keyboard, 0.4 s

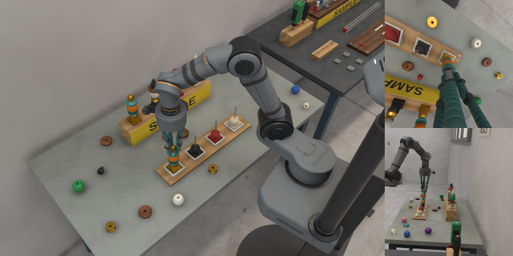R -72 1031 788, -1 100 -1, 37 -1 -93, 25. Base. Camera 2027, 0 76 65, 100 0 0

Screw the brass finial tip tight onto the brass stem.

> a1 s1 x6
